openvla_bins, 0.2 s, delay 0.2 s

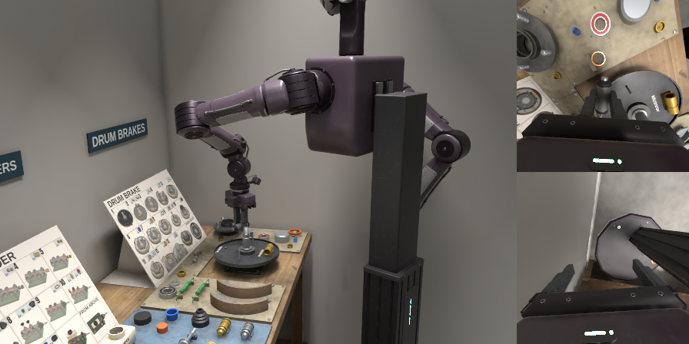R 462 390 1639, 3 97 24, 3 24 -97, 110. L -61 187 1580, 2 97 24, 69 16 -71, 24. Base. Camera 1502, -2 -97 -24

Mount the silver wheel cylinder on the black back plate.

128 128 128 128 128 128 255 114 137 103 126 90 120 31 128 128 128
